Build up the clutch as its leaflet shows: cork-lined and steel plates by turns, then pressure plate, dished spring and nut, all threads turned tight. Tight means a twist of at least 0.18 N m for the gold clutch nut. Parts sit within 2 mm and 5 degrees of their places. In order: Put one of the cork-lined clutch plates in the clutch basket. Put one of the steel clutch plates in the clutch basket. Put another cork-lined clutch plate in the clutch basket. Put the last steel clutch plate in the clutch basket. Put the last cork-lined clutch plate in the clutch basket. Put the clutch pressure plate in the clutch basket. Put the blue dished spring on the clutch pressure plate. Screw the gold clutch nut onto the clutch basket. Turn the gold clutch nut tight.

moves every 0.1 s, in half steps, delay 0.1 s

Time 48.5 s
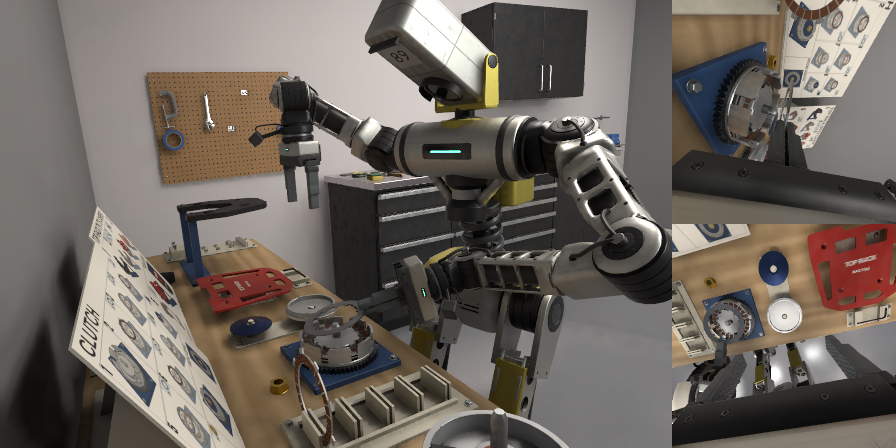C512 R480537472500600499455501589110e471475543 L505580430404525493475403498001e592545374

L500520500
L500522500
L500520500
L500514500
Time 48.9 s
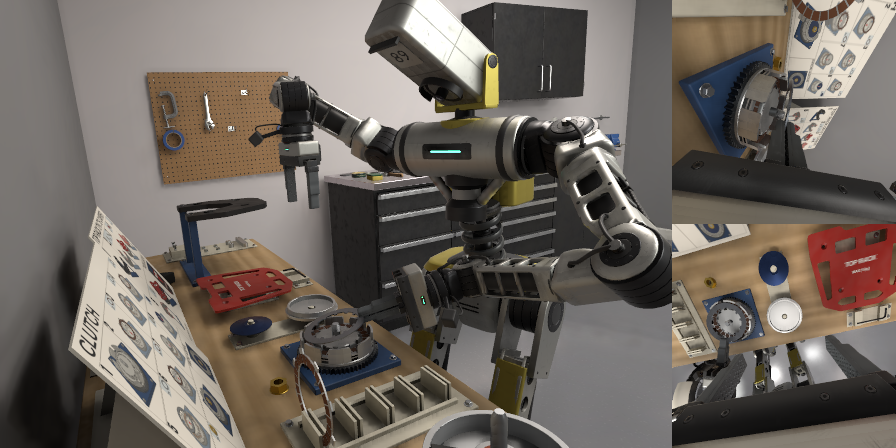C512 R480537472500600499455501589110e471475543 L505584430404525493475403498001e592547375

L500510500
hold
hold
hold
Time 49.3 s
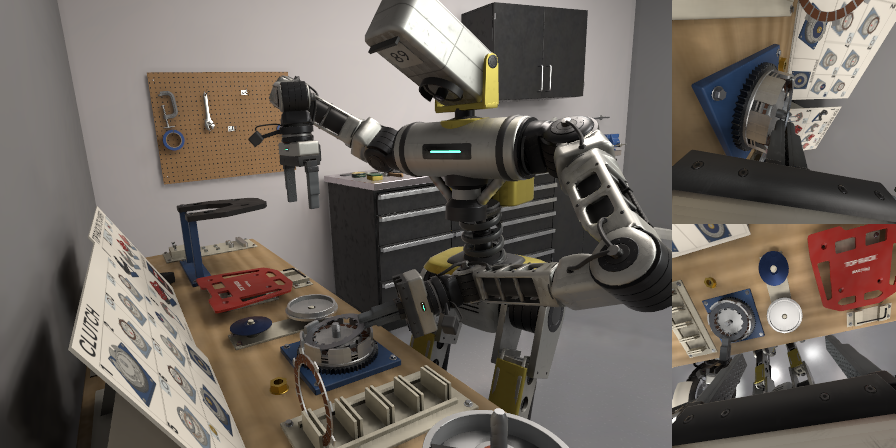C512 R480537472500600499455501589110e471475543 L505586430404525493475403498001e593549376

L500500500500500500517
hold
hold
hold
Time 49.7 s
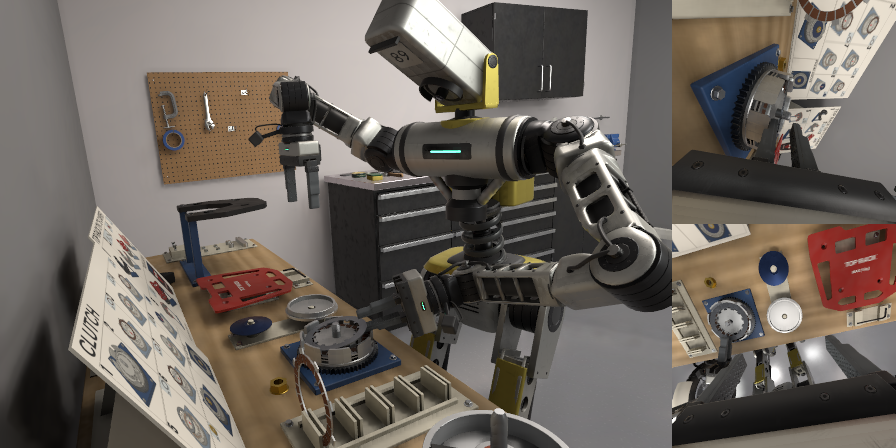C512 R480537472500600499455501589110e471475543 L505586431403525493475403498018e593549376

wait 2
L504502500
L512502499
L522500500
L531500500501500498500
L530494497502498492500e513486491
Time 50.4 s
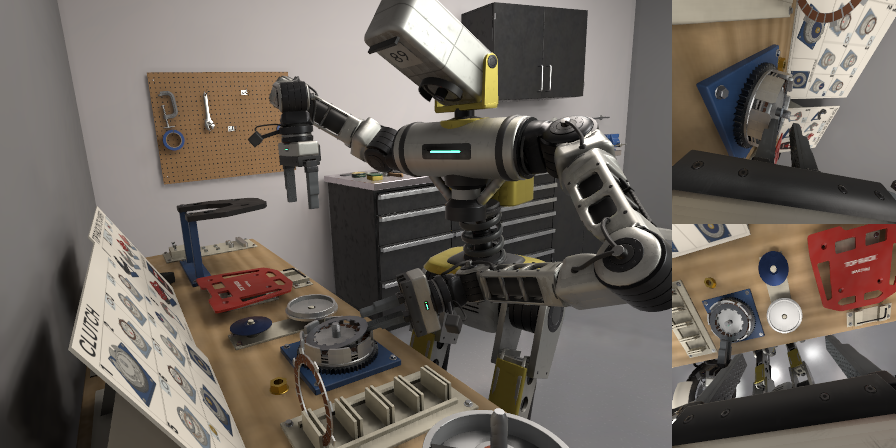C512 R480537472500600499455501589110e471475543 L507586431403524493476403498018e594549375

L522486491504496482500e503472486
L506472483506494474500e491458482
L492460480509492469500e476444481
L488454479508490466500
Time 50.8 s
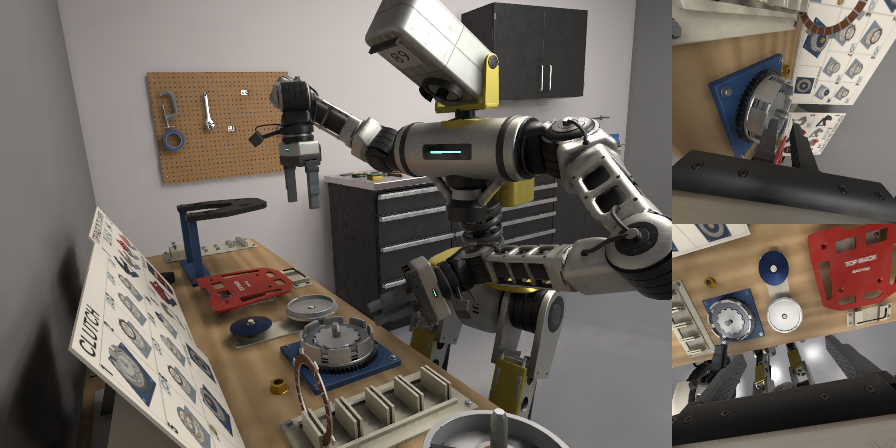C512 R480537472500600499455500589110e471475543 L511581428408538491462408493018e595543372

L488456476509490464500
L486460470509492464500
L482464460509492464500
L479468449509490464500
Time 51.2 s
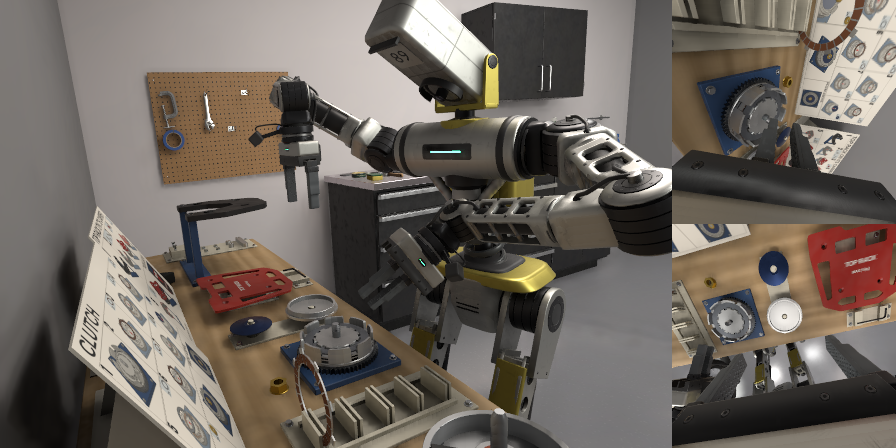C512 R480537472500600499455500589110e471475543 L508572422421561489441421485018e589528369

L474470440510490462500
L473472437512490463500
L471472438511490465500
L471478436509490464500
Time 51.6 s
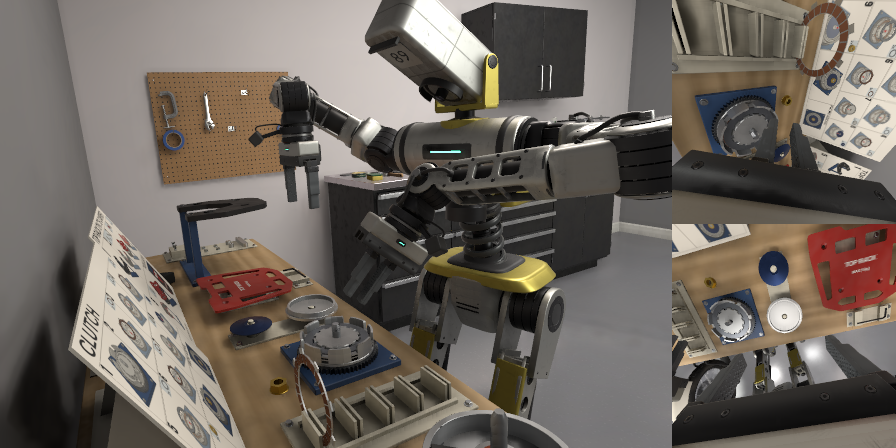C512 R480537472500600499455500589110e471475543 L502565409441580489424440474018e588512368

L471484434509490464500
L471492434511490465500
L470500431511492465500
L468504430509492464500e444490523
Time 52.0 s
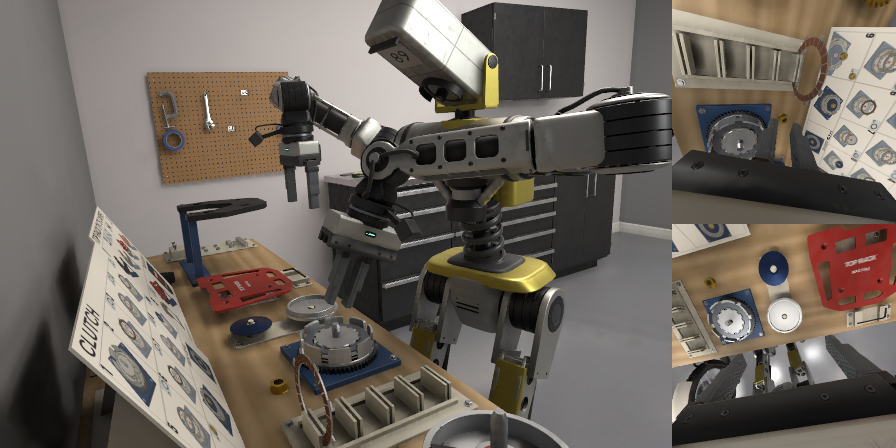C512 R480537472500600499455500589110e471475543 L496562395464593492414464465018e582506370

L466504429509490464500
L467504432508490466500
L471508436506492470500
L479514449505494476500
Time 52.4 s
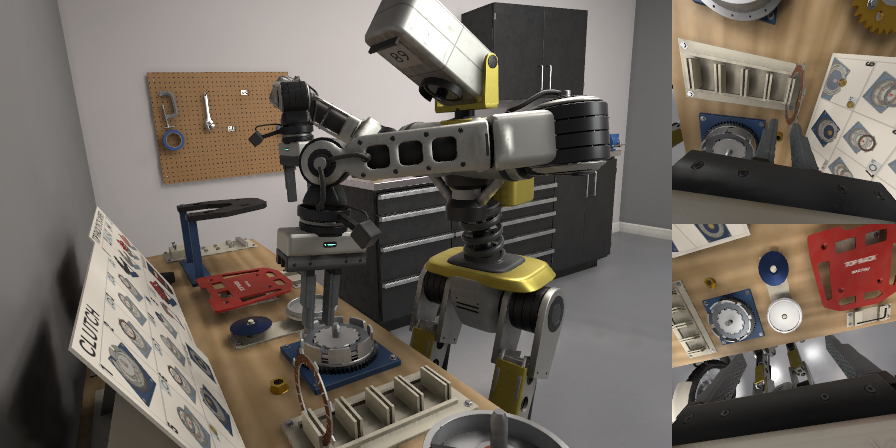C512 R480537472500600499455500589110e471475543 L489563380490599498410490458018e568505376

L488524467503494486500
L493534483499496493500
L497542492
L499538497
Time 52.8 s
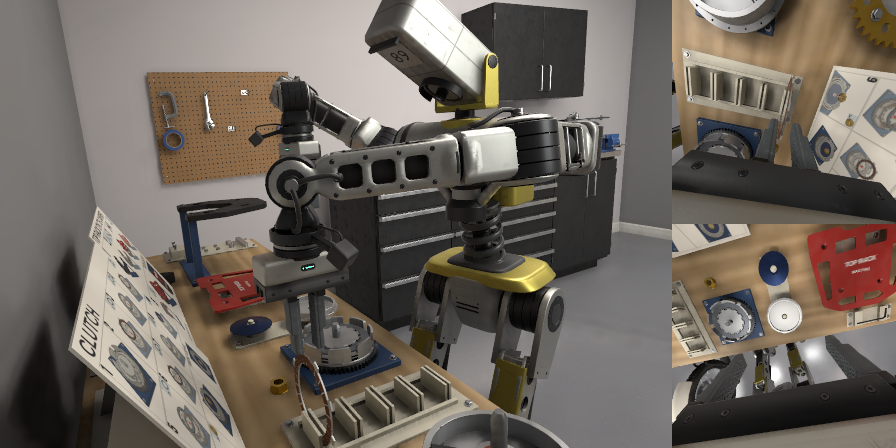C512 R480537472500600499455500589110e471475543 L486569374500600500411500455018e558509383

L501526498
L501514498
hold
L498502499
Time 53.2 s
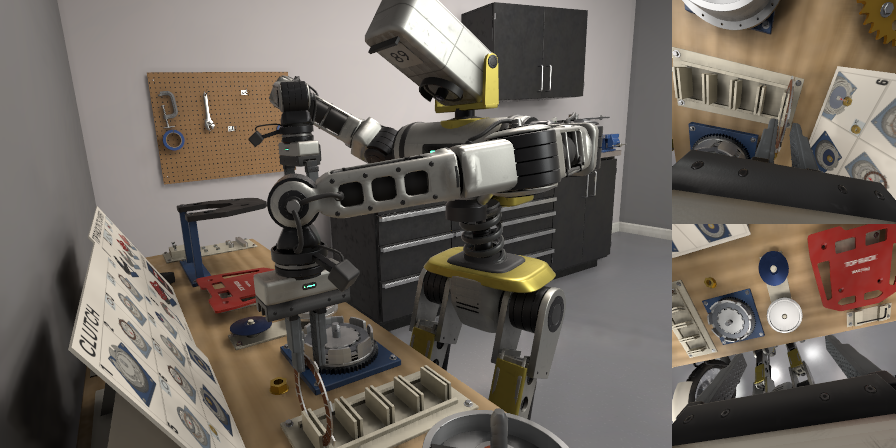C512 R480537472500600499455501589110e471475543 L486574374500600500411500455018e557512383

hold
L500500500
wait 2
L500500500500500500482
hold
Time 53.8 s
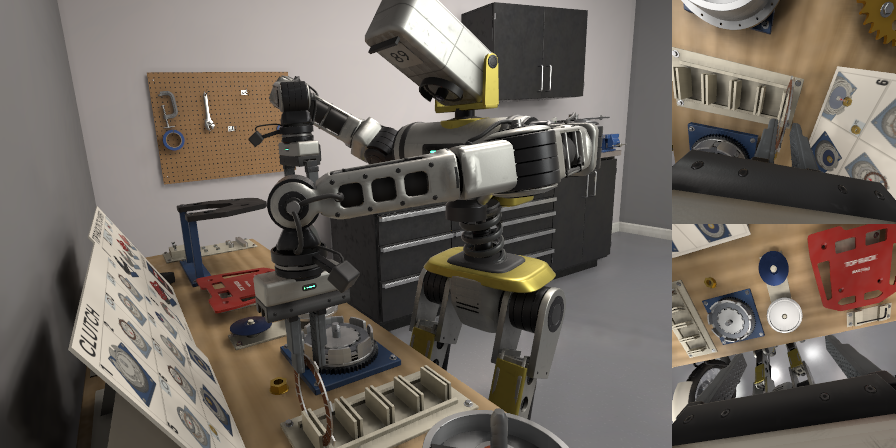C512 R480537472500600499455501589110e471475543 L486574374500600500411500455018e557512383

hold
hold
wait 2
L500490500
L500476500
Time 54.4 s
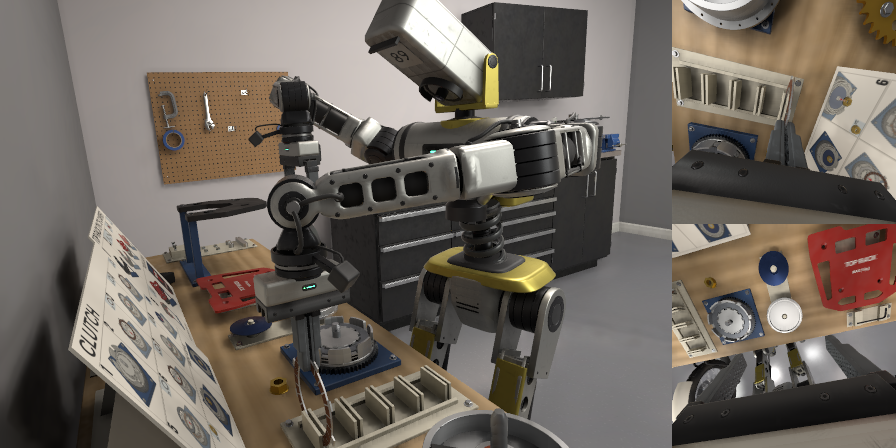C512 R480537472500600499455501589110e471475543 L486574374500600500411500455002e557512383

L498456504
L497446510500502504500e506466496
L493446528498504513500
L487454547495504520500
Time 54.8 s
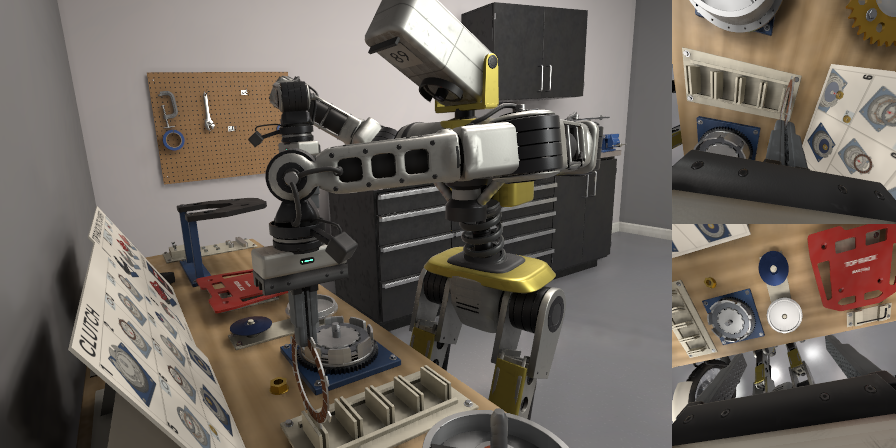C512 R480537472500600499455501589110e471475543 L485565375498600499410497456002e558508382

L481462564493506528500
L477466573493508532500
L479472577492508534500
L487478574492508534500e524484487
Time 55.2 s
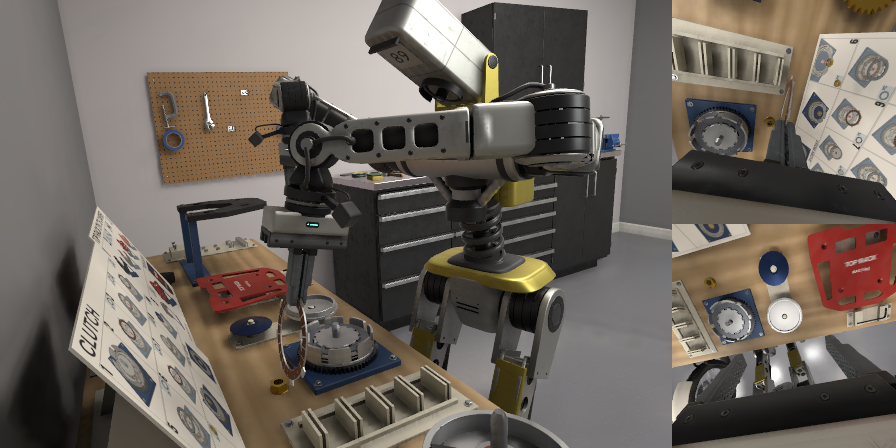C512 R480537472500600499455501589110e471475543 L481556389477597494411476461002e564503379

L502490564492510534500e530486484
L518504554490510533500e540498478
L530518547492510534500e544512475
L537524543492508534500
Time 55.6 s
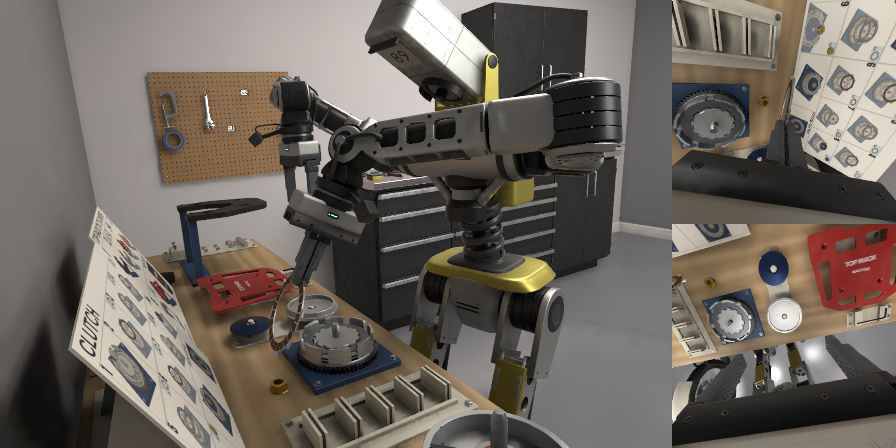C512 R480537472500600499455501589110e471475543 L483555403452587489418451470002e571500375

L538526541493508532500
L537526543493510532500
L535528542490510533500
L534530539489510535500
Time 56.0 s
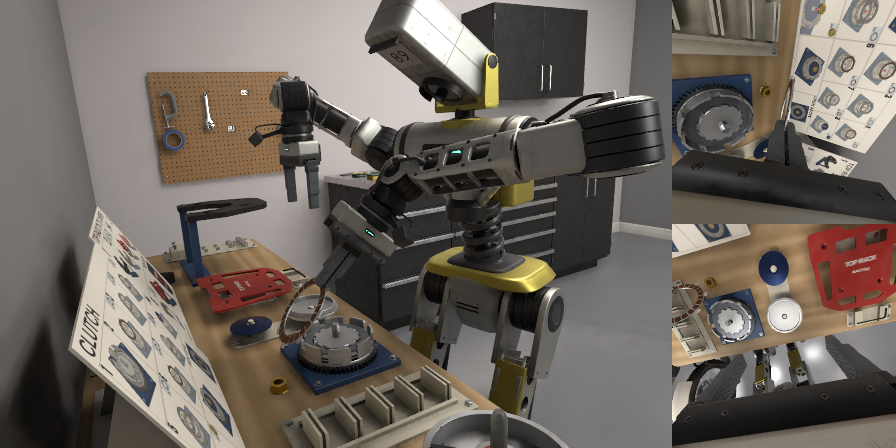C512 R480537472500600499455501589110e471475543 L490561412432572488431431478002e579506371

L534530539491508536500
L534530539492508534500
L532530538492508534500
L529532539489510535500
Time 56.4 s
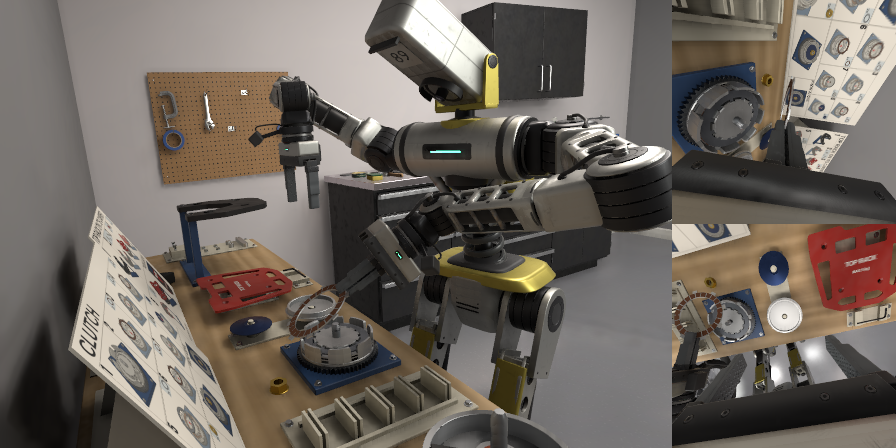C512 R480537472500600499455501589110e471475543 L498568421415552489449415487002e584521369

L529532537489510535500
L528532534492508534500e523572516
L523532530494506526500e514556516
L516530521496504518500
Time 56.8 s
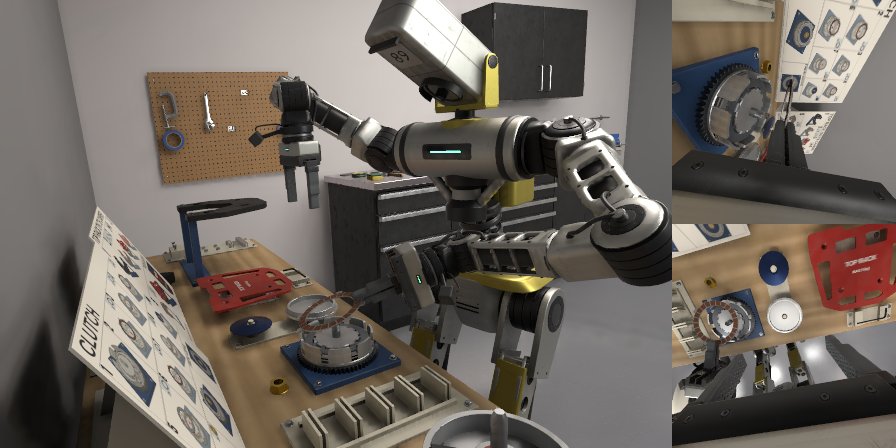C512 R480537472500600499455501589110e471475543 L504575428405529491471404495002e590538371

L508524511497502510500
L503516504498502504500
L500508500
hold
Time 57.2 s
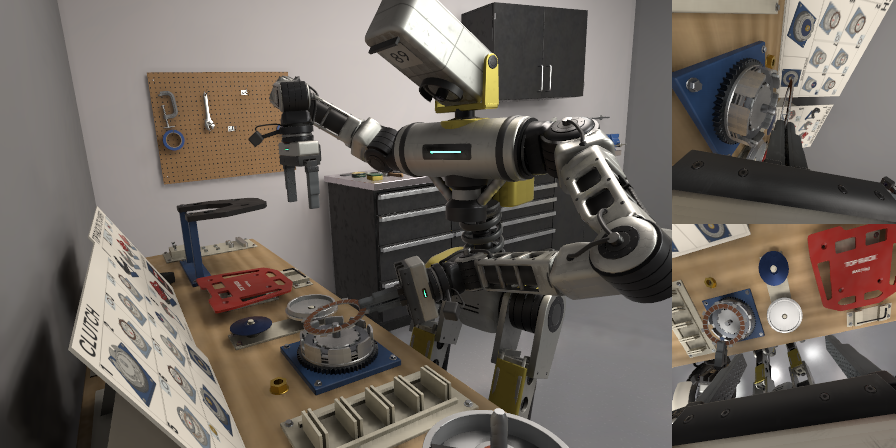C512 R480537472500600499455501589110e471475543 L506579431403523493477403498002e591545374

hold
hold
L498504499
L499508502
L499516502
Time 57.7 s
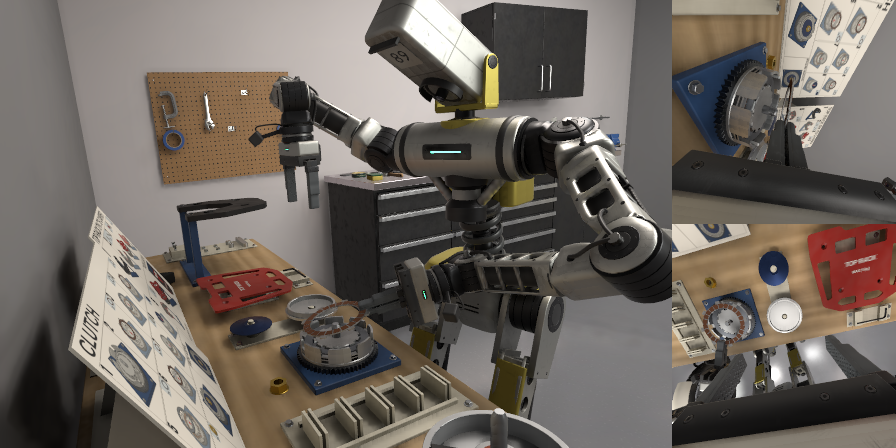C512 R480537472500600499455501589110e471475543 L506580430403523493477403498002e591545374

L499520502
L500522500
L502518501
L502514501
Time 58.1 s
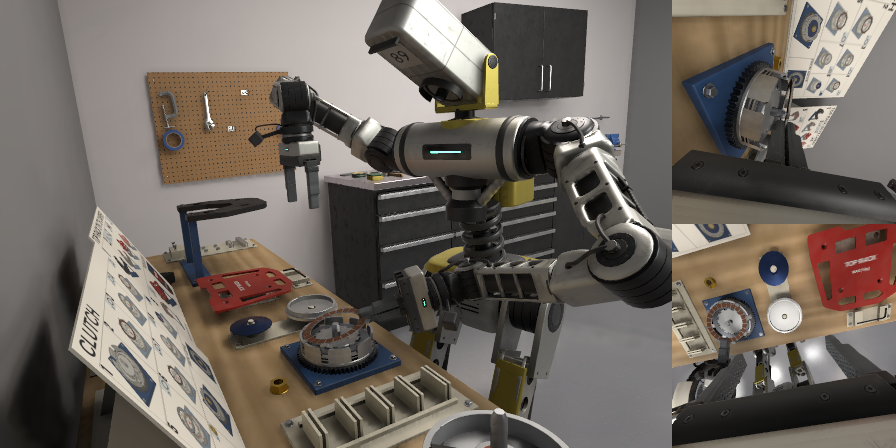C512 R480537472500600499455501589110e471475543 L505584430403523493477403498002e591547375

L500510500
L500506500500498500500
hold
hold
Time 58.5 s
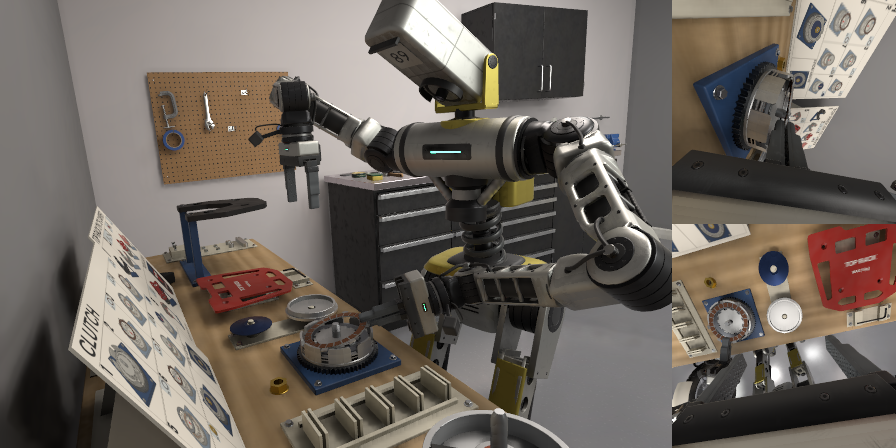C512 R480537472500600499455501589110e471475543 L506586431403523492477403498002e592548376

hold
L499500497500500500516
hold
hold
hold
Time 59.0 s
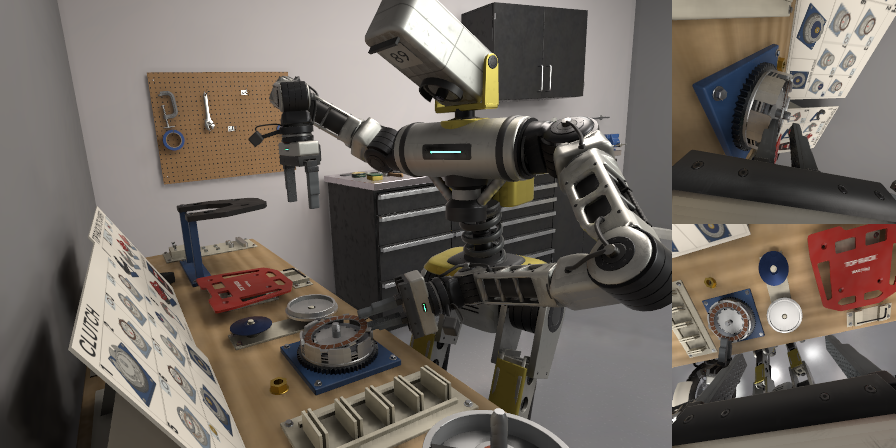C512 R480537472500600499455501589110e471475543 L505586430403523492477403498018e592548375

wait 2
L504502500
L511502501
L521500502e508496497
L532500503
L532494498502498492500
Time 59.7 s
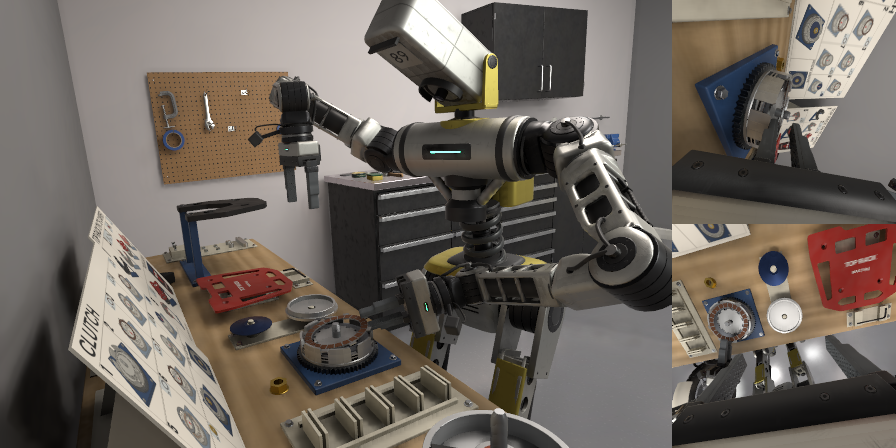C512 R480537472500600499455501589110e471475543 L507586431403522492478403498017e592548375

L521482493504496482500
R500502500 L505464485505494476500
R500504500 L492452480508492470500
R500514500 L484448479510492467500e465424480
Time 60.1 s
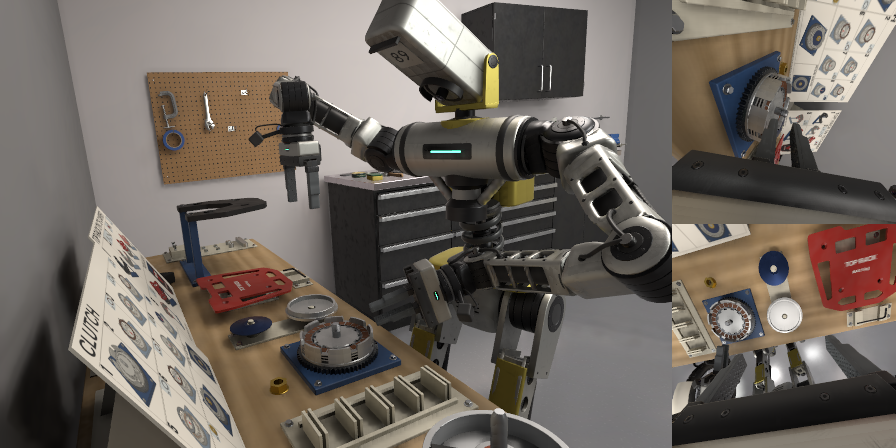C512 R480537472500600499455500589110e471475543 L511582429406533490468406495018e595543373

R500530500 L476448477509492464500e460416482
R500546500 L479450470509492464500e472414488
R500558500e479534494 L496454462509490464500
R500564500 L518460455509490464500
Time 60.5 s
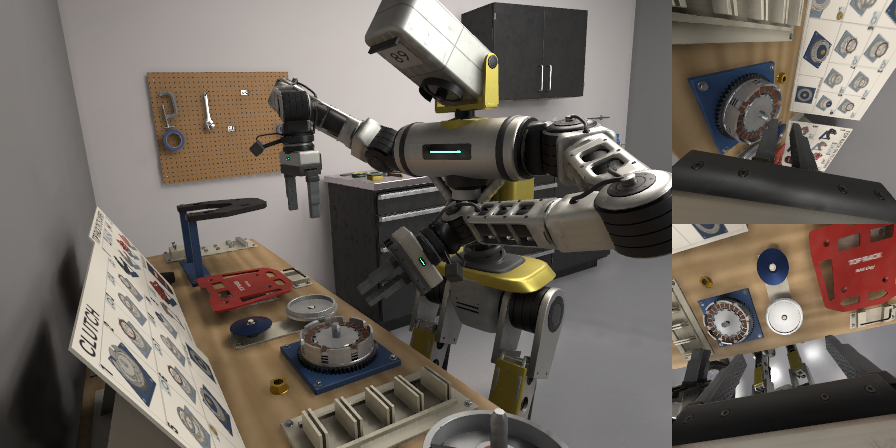C512 R480543472500600500455500589110e469477542 L507570424418556488446417486018e588526369

R500566500 L531464451510492462500
R502566501e479540492 L532466449512492463500
R502566501e479544487 L529466447511490465500
R498566499 L522472448509490464500
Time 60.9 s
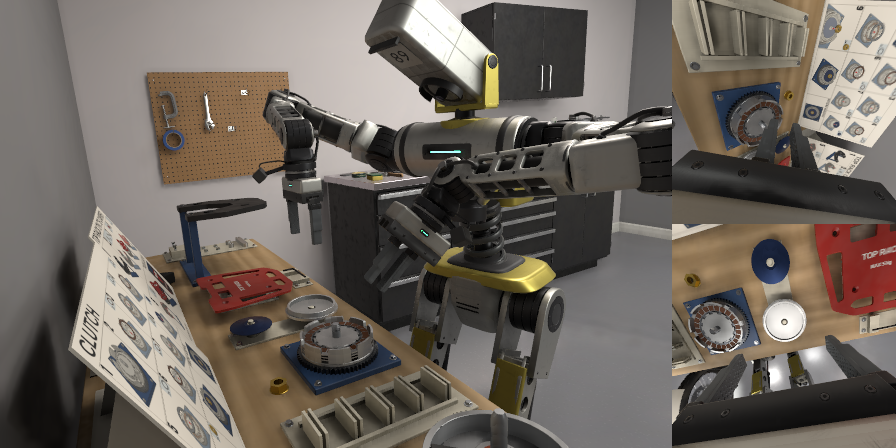C512 R480557472500600500455500589110e465485540 L512562413436576488428435477018e595510367

R500566500e484536487 L518478446509490464500
R500566500e484544487 L513488444511492465500
R500566500e487538487 L510498440511492465500
R500562500e489534486 L509504437509490464500
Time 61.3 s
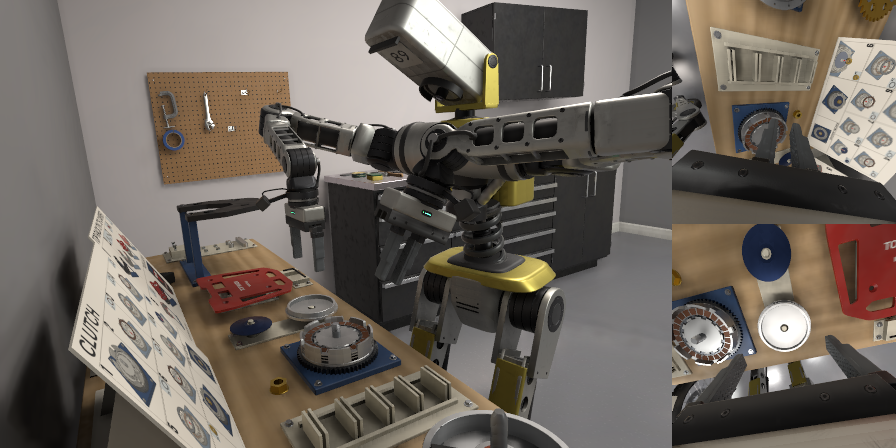C512 R480571472500600500455500589110e461493537 L516557401458590491416457467018e599502367

R500556500e489538490 L509504437509490464500
R500550500e491538491 L508504439509492464500
R500546500 L508504439508492466500
R500538500 L507502450507492472500
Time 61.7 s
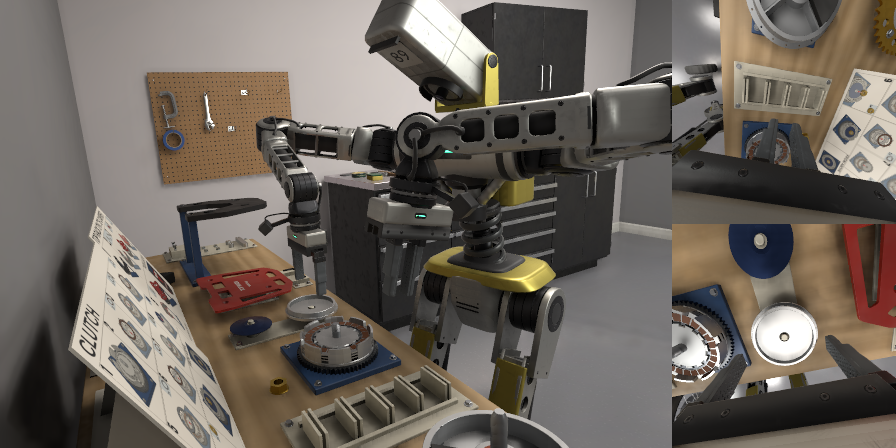C512 R480584472500600500455500589110e459501535 L518557388484599496410483459018e596500368

R499526502 L505502462505494480500
R500514500 L504502478502498487500
R500506500 L502500492
hold
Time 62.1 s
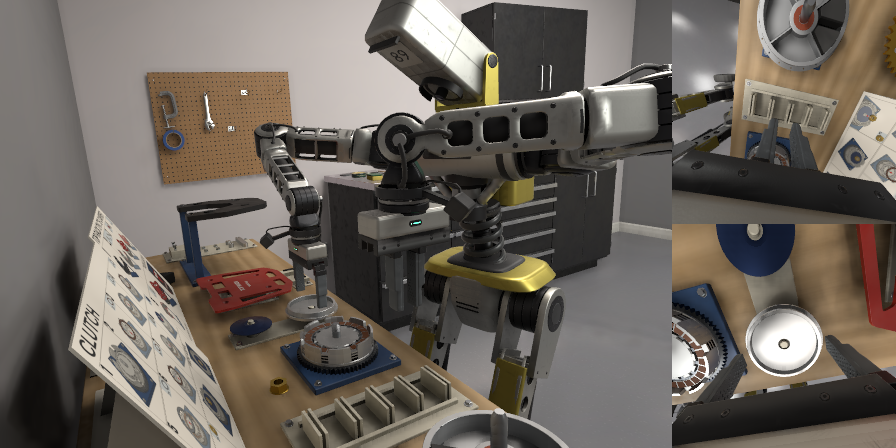C512 R480590472500600500455500589110e458504533 L519558380500600500410500456018e591500368

hold
hold
R500502500 L498500499500498500500
R500504500
R500508500
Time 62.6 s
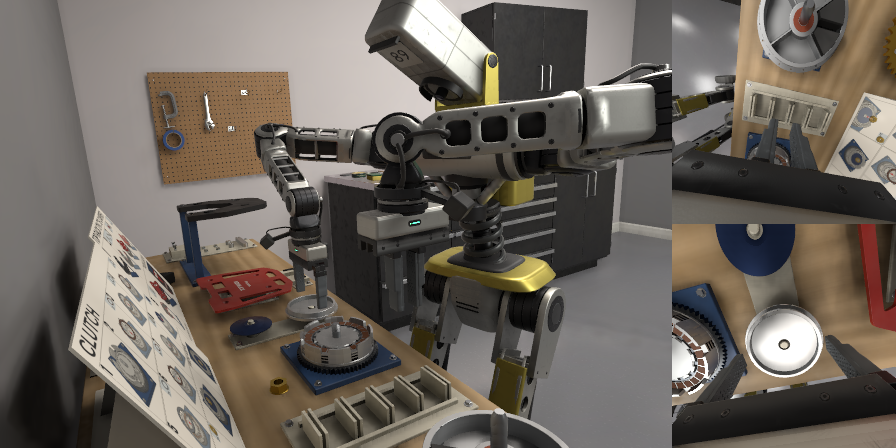C512 R480590472500600499455501589110e458504533 L519558379500600500411500455018e591500368

R498512499
R500514500
R500514500e499512497
R500510500e499516502
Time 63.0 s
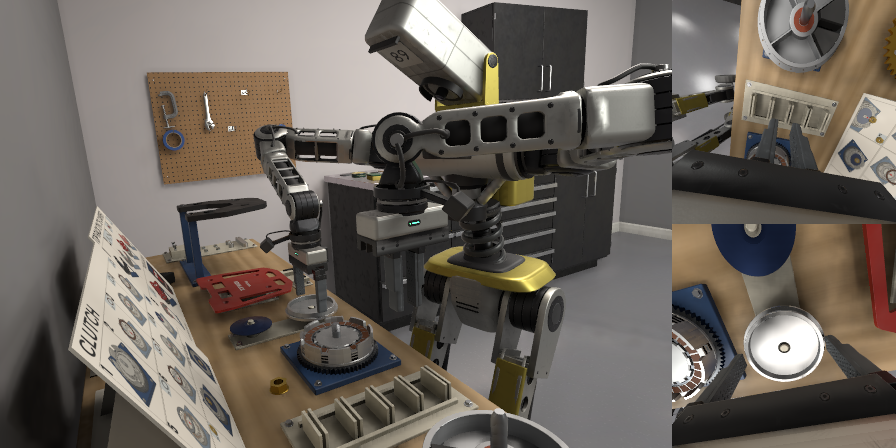C512 R480593472500600499455500589110e458505533 L519558379500600500411500455018e590500368

R500506500e499518506
hold
hold
hold
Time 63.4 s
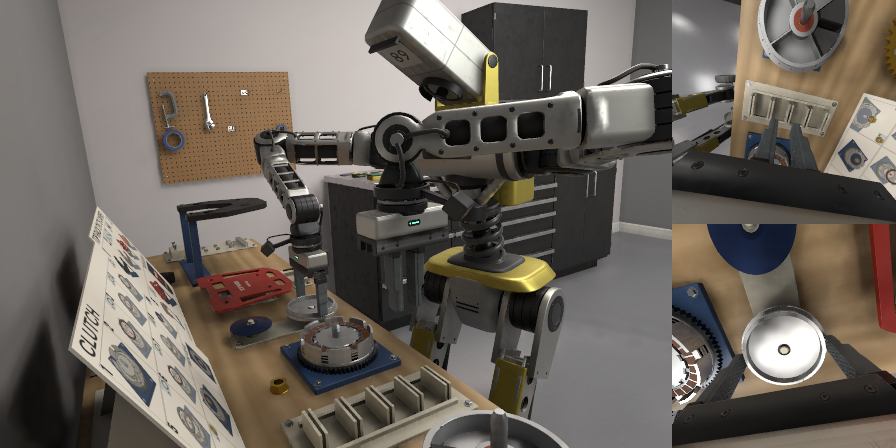C512 R480594472500600500455500589110e458508533 L519558379500600500411500455018e590500368

R500500500500500500482
hold
hold
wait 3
R500492500
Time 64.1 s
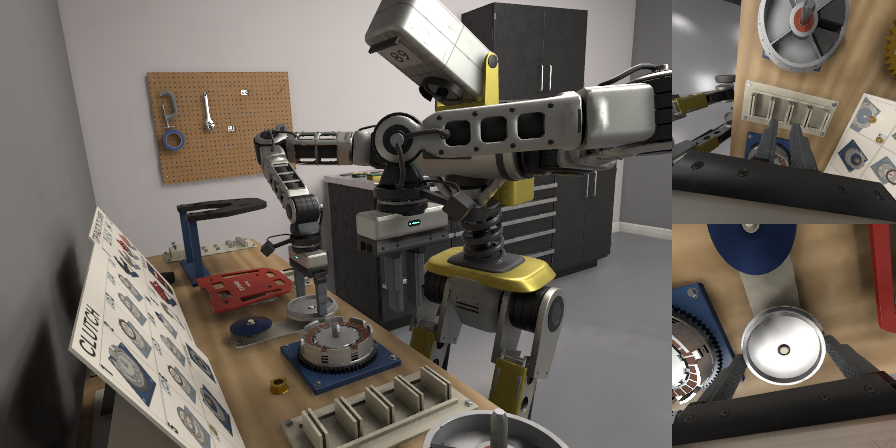C512 R480594472500600500455500589107e458508533 L519558379500600500411500455018e590500368

R501482498
R504468487
R510456471
R517450448
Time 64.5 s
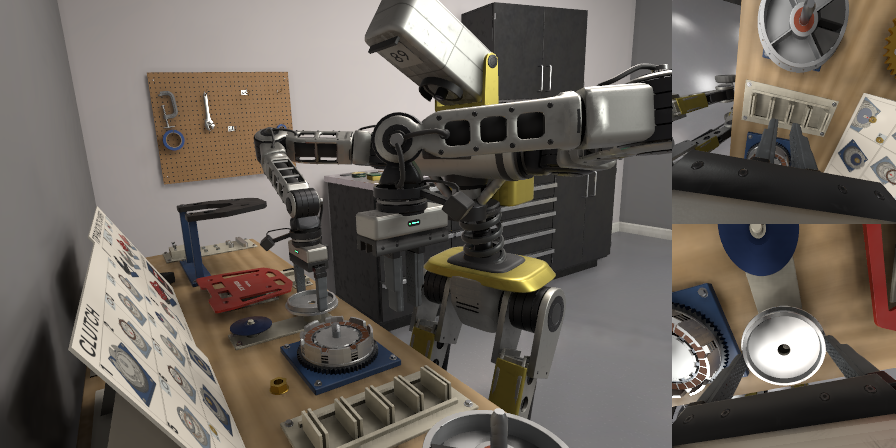C512 R481590470500600499455501589107e458507533 L519558380500600500411500455018e590500368

R522452430
R524460420
R525470419
R528482418e513490411
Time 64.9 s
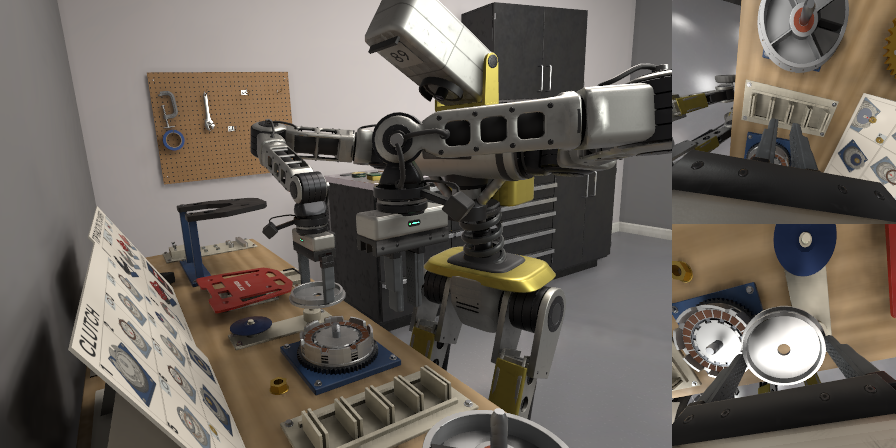C512 R486580455500600500455500589107e458503520 L519558379500600500411500455018e590500368

R529494416e517494412
R527498415e522500417
R523502422
R519506440
